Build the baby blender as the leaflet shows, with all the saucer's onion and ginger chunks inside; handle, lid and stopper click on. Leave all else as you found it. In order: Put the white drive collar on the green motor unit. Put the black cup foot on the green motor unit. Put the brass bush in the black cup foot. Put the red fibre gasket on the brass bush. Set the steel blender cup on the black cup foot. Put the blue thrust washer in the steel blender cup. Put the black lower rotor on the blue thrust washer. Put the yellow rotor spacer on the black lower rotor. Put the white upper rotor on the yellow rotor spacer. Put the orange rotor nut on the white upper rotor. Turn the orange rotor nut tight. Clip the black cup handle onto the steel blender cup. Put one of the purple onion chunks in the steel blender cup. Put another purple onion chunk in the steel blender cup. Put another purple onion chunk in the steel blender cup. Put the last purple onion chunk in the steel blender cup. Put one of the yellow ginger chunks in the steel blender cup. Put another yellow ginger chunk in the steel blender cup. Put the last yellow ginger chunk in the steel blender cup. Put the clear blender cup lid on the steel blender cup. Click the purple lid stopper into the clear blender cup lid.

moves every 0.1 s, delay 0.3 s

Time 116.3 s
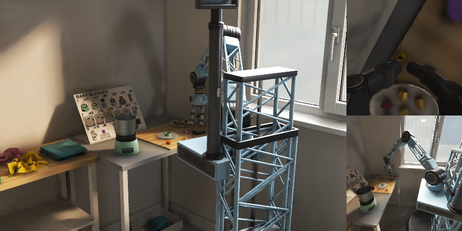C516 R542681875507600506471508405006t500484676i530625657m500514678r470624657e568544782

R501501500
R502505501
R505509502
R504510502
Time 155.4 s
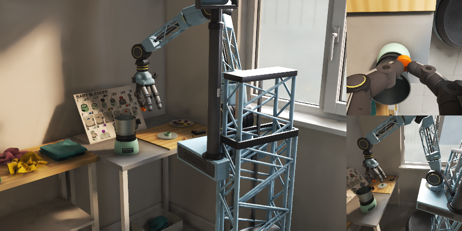C516 R452630772501600500575499434004t500487676i530599675m500515679r470595675e545509729

R475510488500492501500e484510514
R487510494500495501500e493508513
R496507499500497501500
hold
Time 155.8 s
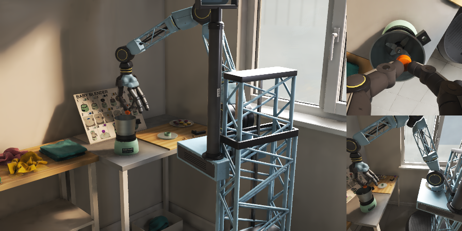C516 R435633765501600500591499459004t500487676i530599675m500515679r470595675e536514737

hold
hold
hold
hold
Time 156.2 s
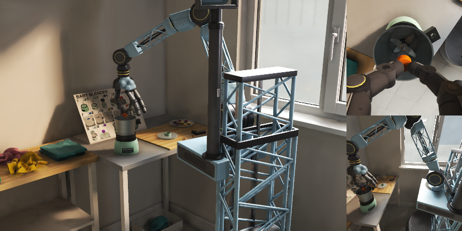C516 R434635764500600500592500462004t500487676i530599675m500515679r470595675e535515739

R501506501e501504509
R501513502e501508517
R501522503e498510517
R501525502
R501521501
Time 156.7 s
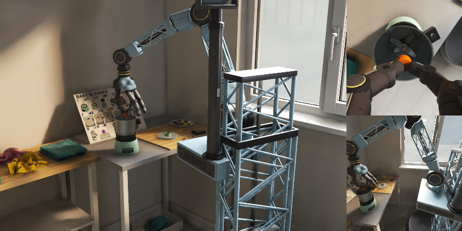C516 R434637765500600500592500461004t500487676i530599675m500515679r470595675e536517742

R501514501
R501508500
R500506500
R500506500
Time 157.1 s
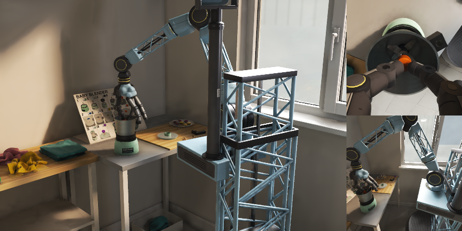C516 R435646766500600500592500461004t500487676i530599675m500515679r470595675e534520746

R500506500
hold
Rt500510496i500502499m500485494r500501500
Rt500506498i500504497m500491497r500505498
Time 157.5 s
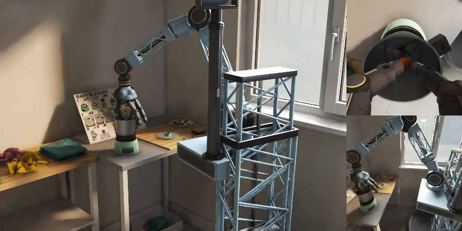C516 R435648766500600500592500461003t500486676i530599675m500513678r470595675e533521747

Rt500505498i500507495m500492497r500510495
R500503500500502500500i500508494r500512494
R500503500500511500500i500508495r500511494
R500502500500523500500i500507496r500508496
